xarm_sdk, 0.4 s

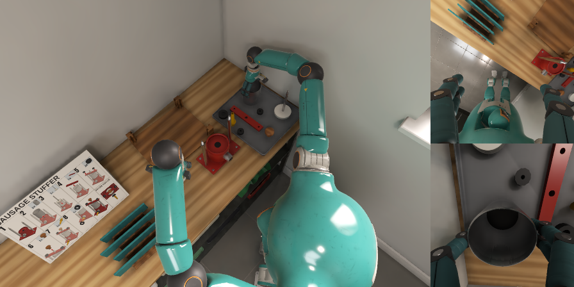R 326 -714 892, 1 -1 -100, 41 91 -1, 86, tips 0 -52 146, 12 51 147, -12 50 147. L 439 -30 1226, 0 0 -100, 0 -100 0, 126, tips 0 75 145, 12 -74 147, -12 -74 147. Base. Camera 222 223 2076, 16 -44 -88, -97 -24 -6
right.set_servo_cartesian([326.1, -713.5, 892.1, -179.6, 0.7, 156.0])
right.set_gripper_position(579)
right.move_thumb(0.0, -52.3, 145.6)
right.move_index(11.5, 50.9, 146.8)
right.move_middle(-11.5, 50.5, 146.7)
left.set_servo_cartesian([438.9, -30.1, 1226.5, 179.9, 0.1, 0.1])
left.set_gripper_position(850)
left.move_thumb(0.0, 75.1, 145.4)
left.move_index(11.5, -74.1, 146.5)
left.move_middle(-11.5, -74.1, 146.5)
base.move(0.0, 0.0, 0.0)

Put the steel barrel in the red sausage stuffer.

right.set_servo_cartesian([326.0, -712.9, 933.3, -179.6, 0.7, 156.0])
right.set_gripper_position(480)
right.move_thumb(0.0, -18.5, 141.5)
right.move_index(11.5, 24.4, 144.6)
right.move_middle(-11.5, 24.0, 144.6)
left.set_servo_cartesian([438.7, -30.0, 1226.6, 179.9, 0.0, 0.1])
base.move(-0.1, -0.1, 0.0)
